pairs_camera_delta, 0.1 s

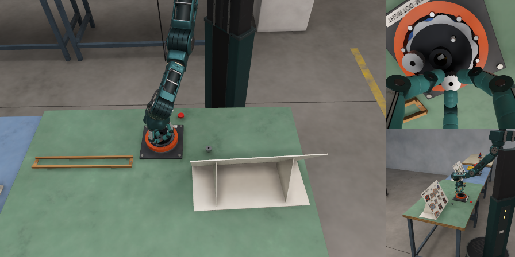R -134 35 1251, 3 64 77, 52 65 -56, 18, tips 0 -17 152, 15 9 152, -15 9 152. Base. Camera 1859, -4 -64 -77

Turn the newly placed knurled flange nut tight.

position x=+1 y=+0 z=-1 rotation rx=+0.8 ry=+15.5 rz=+17.7 grip=-15 thumb thumb_x=+0 thumb_y=+13 thumb_z=-6 index index_x=-16 index_y=-10 index_z=-9 middle middle_x=+14 middle_y=-8 middle_z=-8 | base forward=+0 left=+0 turn_left=+0.0
